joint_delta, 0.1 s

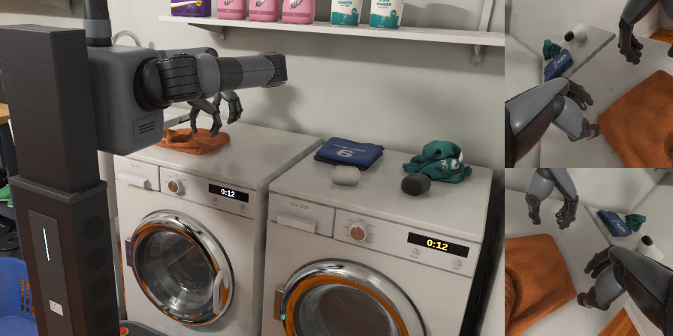R joints 83 41 -85 125 64 -105 154, 471 -16 95, 2 12 -99, 61 -79 -8, 41, tips 17 18 124, 26 76 125, 6 76 125, -15 76 121. L joints 75 34 -62 69 103 -71 -48, 642 9 97, 0 8 -100, 4 100 8, 40, tips 17 -19 124, 26 -76 125, 6 -75 125, -15 -76 121. Torso joints 641. Base. Camera -765 -880 547, 82 44 -36, 49 -87 3

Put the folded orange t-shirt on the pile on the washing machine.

R514476481470537498582499t500500500i500500500m500500500r500500500 L500484492481495496484499t500500500i500499500m500500500r500499500 T502 B500500500
